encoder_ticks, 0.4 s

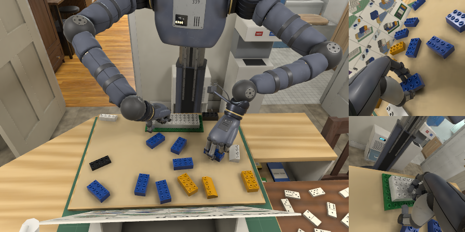R joints 82 18 -114 73 -45 79 62, 423 -56 35, -14 5 -99, -93 35 15, 19, tips 17 24 106, 17 71 108, 6 44 74, -10 41 66, -21 39 59. L joints 57 53 -83 112 39 -50 44, 505 165 33, 0 0 -100, -89 45 0, 25, tips 14 -26 124, 23 -65 125, 5 -66 125, -10 -42 56, -22 -41 51. Torso joints 786. Base. Camera 1032 123 618, -75 -14 -65, -20 98 2
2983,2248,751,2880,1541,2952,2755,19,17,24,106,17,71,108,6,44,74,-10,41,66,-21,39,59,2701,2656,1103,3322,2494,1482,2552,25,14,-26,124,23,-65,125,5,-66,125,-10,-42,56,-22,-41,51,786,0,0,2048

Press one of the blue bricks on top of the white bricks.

2941,2236,745,2828,1533,2937,2733,19,17,23,107,17,71,108,6,44,75,-10,41,66,-21,39,60,2702,2650,1102,3310,2500,1484,2547,11,19,-63,108,21,-45,118,5,-49,117,-10,-42,56,-22,-41,51,785,0,0,2048
